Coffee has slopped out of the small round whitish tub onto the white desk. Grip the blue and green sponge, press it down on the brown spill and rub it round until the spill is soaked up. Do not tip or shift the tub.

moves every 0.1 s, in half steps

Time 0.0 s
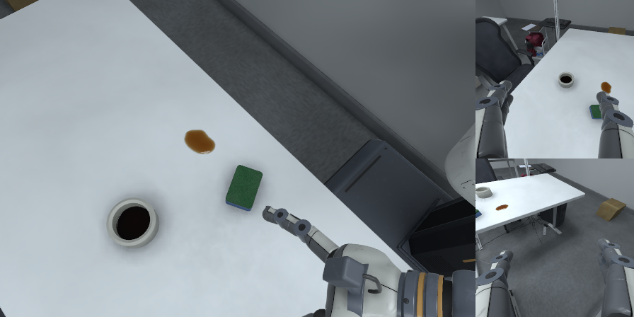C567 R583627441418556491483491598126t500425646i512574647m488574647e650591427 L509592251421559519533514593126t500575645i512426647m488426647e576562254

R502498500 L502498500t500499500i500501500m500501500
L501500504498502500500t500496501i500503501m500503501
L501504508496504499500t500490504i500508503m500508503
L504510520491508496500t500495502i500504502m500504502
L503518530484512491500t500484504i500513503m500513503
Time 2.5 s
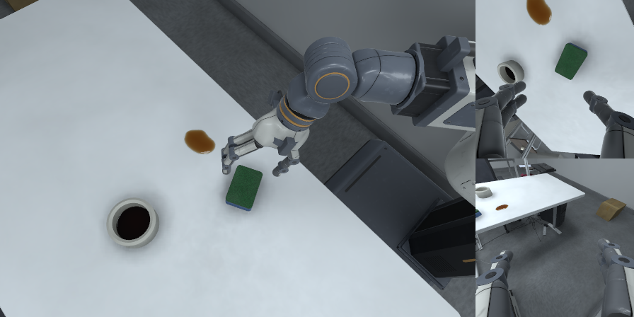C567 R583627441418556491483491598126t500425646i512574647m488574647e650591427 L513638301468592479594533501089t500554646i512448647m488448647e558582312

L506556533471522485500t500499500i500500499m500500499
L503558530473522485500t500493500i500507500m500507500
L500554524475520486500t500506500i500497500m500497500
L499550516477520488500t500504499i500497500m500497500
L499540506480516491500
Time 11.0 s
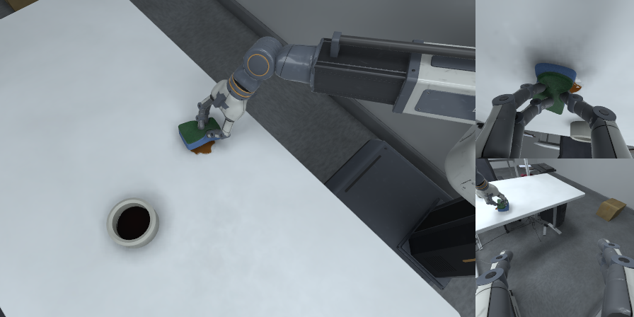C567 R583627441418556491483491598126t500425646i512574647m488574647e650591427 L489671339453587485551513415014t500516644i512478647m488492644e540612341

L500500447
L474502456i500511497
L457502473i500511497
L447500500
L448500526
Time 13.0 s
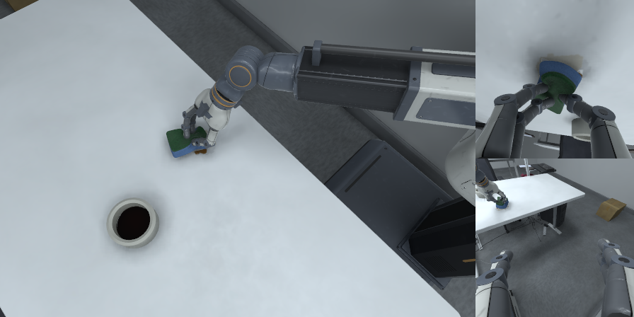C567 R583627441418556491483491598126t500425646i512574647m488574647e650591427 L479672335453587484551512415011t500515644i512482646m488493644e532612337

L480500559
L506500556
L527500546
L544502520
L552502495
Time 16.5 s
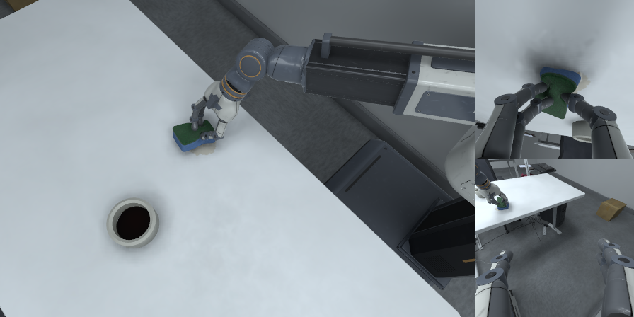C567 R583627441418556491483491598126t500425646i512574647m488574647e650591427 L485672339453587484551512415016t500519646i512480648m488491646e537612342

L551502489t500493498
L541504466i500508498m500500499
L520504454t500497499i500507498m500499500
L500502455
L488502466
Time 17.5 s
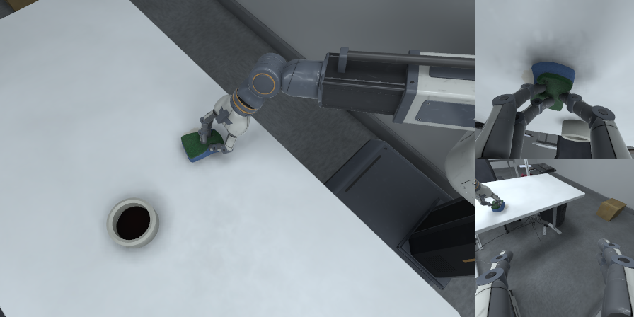C567 R583627441418556491483491598126t500425646i512574647m488574647e650591427 L490672331453587485551513415013t500515645i512478647m488493645e543612334

L501496496t500494498m500501499
L503486495498496500500t500496499i500510498m500499500
L506476491498488500500t500498500i500509498m500498501
L517464481498480500500t500499499i500508498m500497501
L527460471500474500500t500499499i500507498
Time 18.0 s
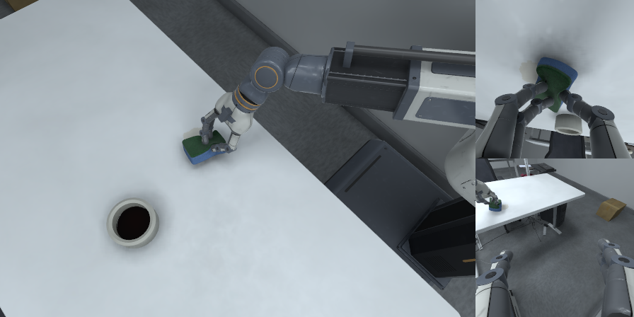C567 R583627441418556491483491598126t500425646i512574647m488574647e650591427 L492667328454587480559512420013t500516645i512481648m488492645e543609334

L534464463500468500500m500498501
L537474459500466500500t500498500i500505499
L541484456498464500500t500498500
L543492456500464500500
L541498456500464500500
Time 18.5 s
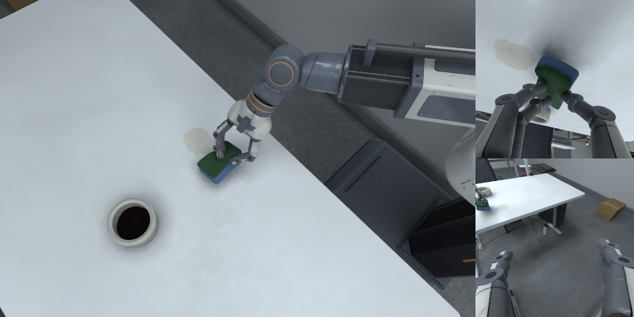C567 R583627441418556491483491598126t500425646i512574647m488574647e650591427 L502663317462587468580513441016t500518646i512481648m488490646e549604331

L539506456500466500500i500505498
L537514459498468498500m500499500
L534522463500470498500t500497499
L526528473500474500500
L517530481500480500500
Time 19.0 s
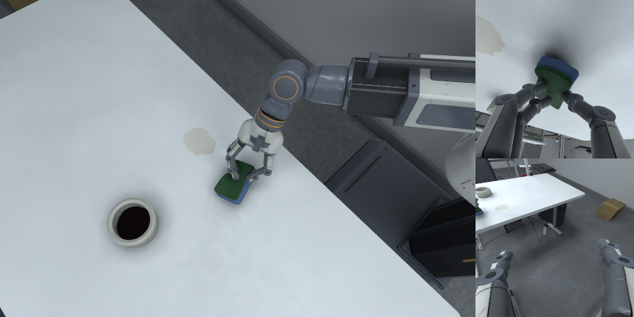C567 R583627441418556491483491598126t500425646i512574647m488574647e650591427 L510668308472587459592513464017t500518646i512480648m488489646e551608328

L510524490500488500500
L505516495500494500500
L502508500
L500504500500498498500
hold
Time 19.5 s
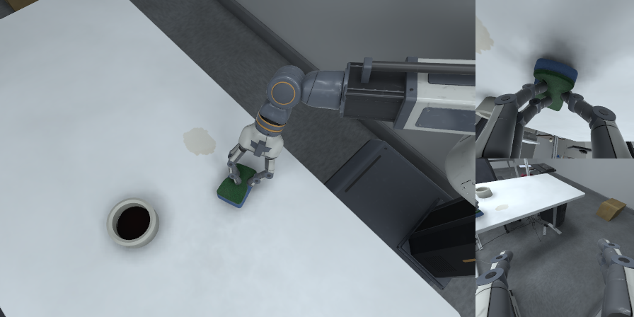C567 R583627441418556491483491598126t500425646i512574647m488574647e650591427 L511671307474587458594512468017t500519646i512481647m488489646e551611328

hold
L500498500500500500500
hold
hold
hold
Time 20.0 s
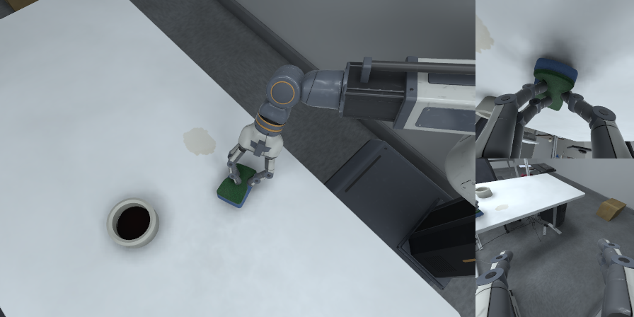C567 R583627441418556491483491598126t500425646i512574647m488574647e650591427 L511671307474587458594512468017t500519646i512481647m488489646e551611328

hold
Lt500501500i500501500m500496501
Lt500514501i500487501m500481502
Lt500527500i500474500m500469501
Lt500527499i500473499m500466500
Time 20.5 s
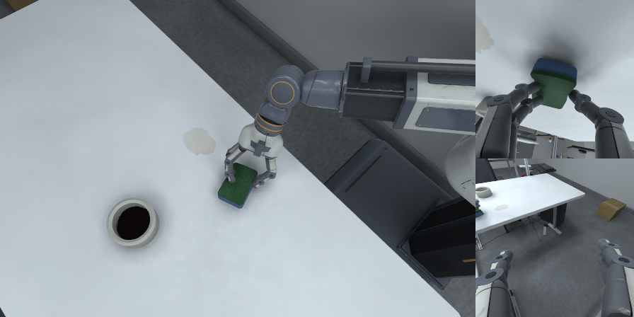C567 R583627441418556491483491598126t500425646i512574647m488574647e650591427 L511671307474587458594512468052t500536647i512465648m488469648e551611328

Lt500522498i500477498
Lt500510498i500483497
Lt500504499i500488497m500495499
hold
L502490500i500502500
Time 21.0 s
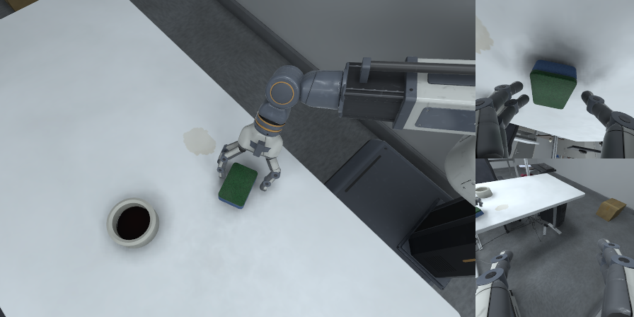C567 R583627441418556491483491598126t500425646i512574647m488574647e650591427 L511671307475587458594512468086t500551645i512443645m488451647e550611328

L502480500i500506502m500499500
L505456503t500502500i500505502m500497500
L508430509t500501500i500503501m500498500
L511412516t500504500i500498500m500495499
L516404523t500501500i500499500m500498500
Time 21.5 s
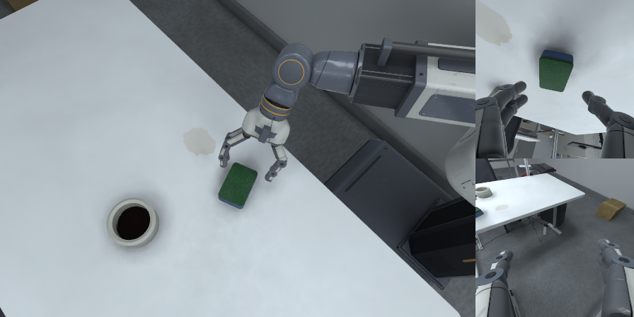C567 R583627441418556491483491598126t500425646i512574647m488574647e650591427 L513657310474587458594512468088t500553645i512448646m488448647e552601329

L517412525t500506500i500495500m500494500
L516424523t500503500i500501500m500501500
L511446518t500507500i500494500m500494500
L508464513
L505480507
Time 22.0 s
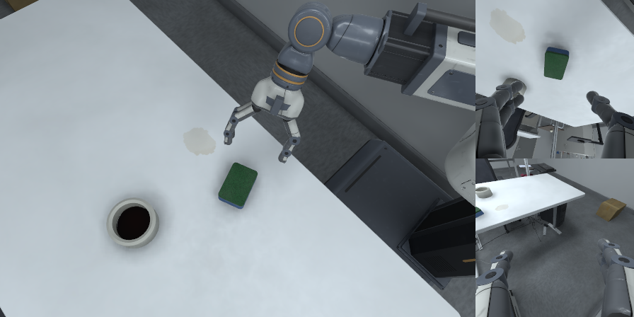C567 R583627441418556491483491598126t500425646i512574647m488574647e650591427 L515642315474587458594512468099t500559645i512443647m488443647e555588333

hold
hold
hold
hold
hold
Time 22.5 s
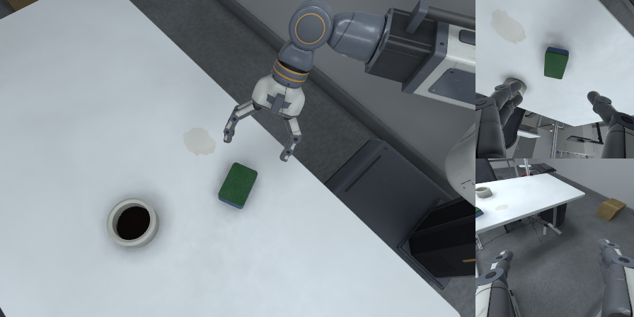C567 R583627441418556491483491598126t500425646i512574647m488574647e650591427 L516641315474587458594512468102t500560645i512441646m488441647e555587333

hold
hold
hold
hold
hold
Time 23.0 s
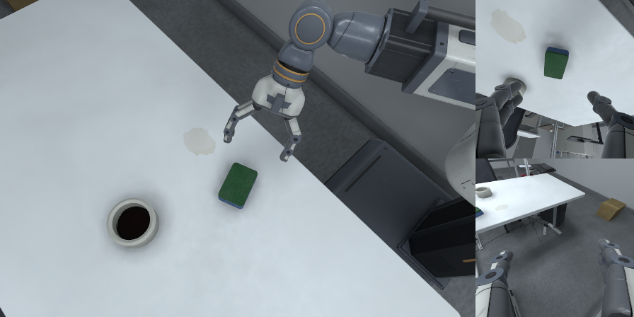C567 R583627441418556491483491598126t500425646i512574647m488574647e650591427 L516641315474587458594512468102t500560645i512441646m488441647e555587333

hold
hold
hold
hold
hold
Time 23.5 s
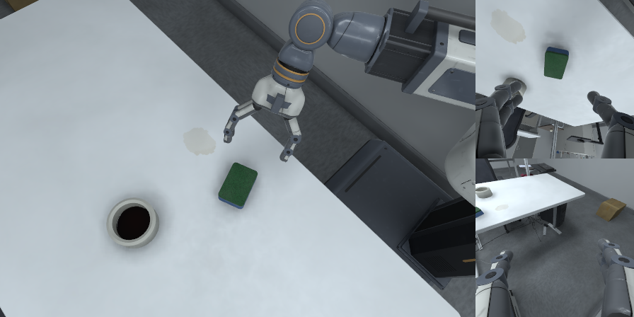C567 R583627441418556491483491598126t500425646i512574647m488574647e650591427 L516641315474587458594512468102t500560645i512441646m488441647e555587333

done
